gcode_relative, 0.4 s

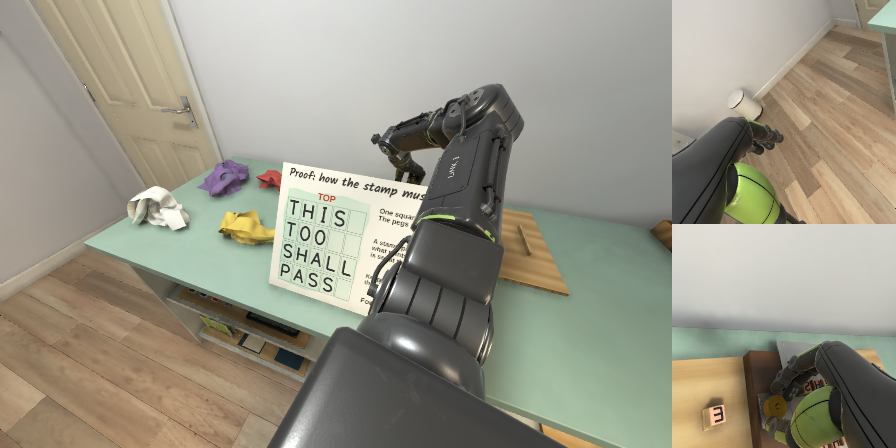R 195 -803 58, 0 1 -100, -53 -85 0, 22, tips 15 26 125, 24 63 126, 7 63 125, -9 40 58, -22 40 53. L 525 267 245, 0 0 -100, -100 0 0, 96, tips 15 12 123, 21 -106 124, 4 -106 125, -13 -107 122, -28 -104 102. Base. Head -60 40. Camera 64 -76 486, 38 -66 -65, -87 -50 0

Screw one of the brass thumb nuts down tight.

T1 G91 G1 X0.5 Y0.9 Z1.5 A0.1 B-0.2 C34.4 S32.5
T1 M100 (thumb) 1.1 -2.0 0.0
T1 M100 (index) 0.0 5.1 -0.5
T1 M100 (middle) 0.0 5.1 0.1
T1 M100 (ring) -1.0 0.5 4.2
T1 M100 (little) 0.2 -1.2 3.7
T2 G91 G1 X-0.4 Y0.2 Z0.1
